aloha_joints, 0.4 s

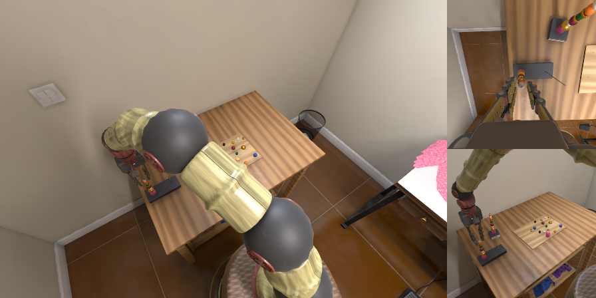R joints -43 29 28 74 0 48 21, 517 450 182, 0 0 -100, 38 -93 0, 25. Torso joints 256. Base. Camera 49 184 977, 57 -11 -81, -18 -98 1
[-0.746, 0.508, 0.496, 1.293, -0.002, 0.839, 0.361, 0.19, 0.256, 0.000, 0.000, 0.000]

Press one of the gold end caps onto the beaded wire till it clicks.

[-0.733, 0.528, 0.459, 1.246, -0.002, 0.903, 0.348, 0.19, 0.256, 0.000, 0.000, 0.000]
